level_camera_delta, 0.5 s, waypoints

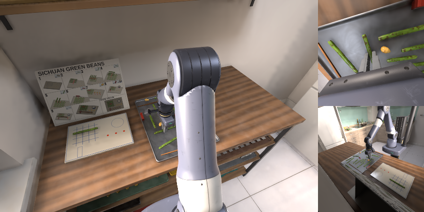R 31 655 499, 1 100 -1, -39 1 92, 10. Base. Camera 674, 0 70 72, 100 0 0

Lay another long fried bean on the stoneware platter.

R487466499500500500498 B500500500
